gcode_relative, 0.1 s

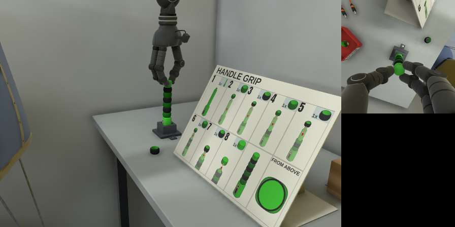R 592 274 200, -1 0 -100, -76 -65 0, 13, tips 0 -20 175, 15 19 178, -15 13 177. Camera 521 -776 431, 7 94 -32, 100 -8 0

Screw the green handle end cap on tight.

G91 G1 X0.0 Y0.0 Z0.0 A-0.3 B-0.3 C-10.6 S0.0
